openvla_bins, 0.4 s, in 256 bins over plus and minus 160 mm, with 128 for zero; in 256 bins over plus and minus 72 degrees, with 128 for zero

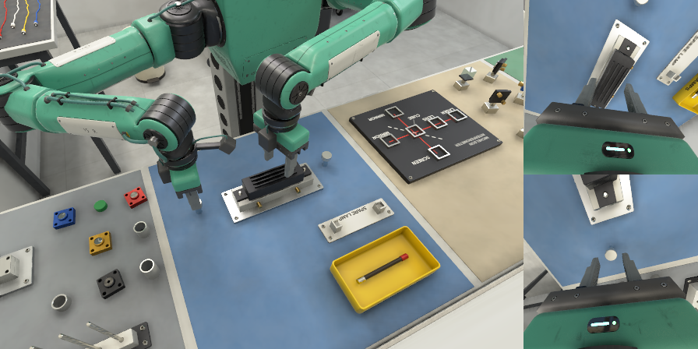R -148 44 647, 2 61 79, 31 75 -59, 43. L 38 -26 660, 2 61 79, 66 58 -47, 54. Base. Camera 606, -1 -62 -79

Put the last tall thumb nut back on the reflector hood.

128 127 128 126 81 68 100 172 106 144 127 93 82 118 128 128 128
